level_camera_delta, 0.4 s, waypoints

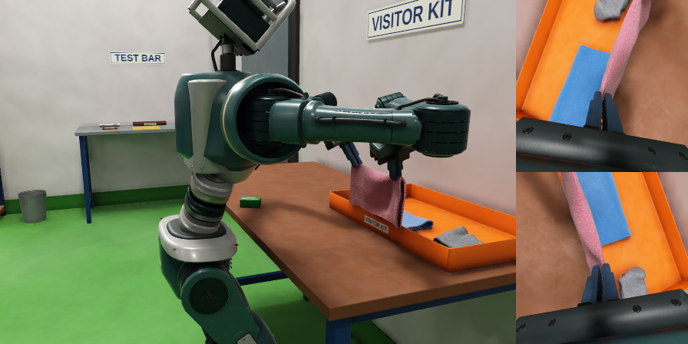R 359 236 1109, 23 86 45, 93 -34 17, 4. L 300 238 1301, 46 86 -25, -84 33 -43, 4. Base. Camera 434, 0 20 98, 100 1 0

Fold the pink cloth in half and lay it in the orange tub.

R594484454504507481496 L592485450505491481496 B500500500
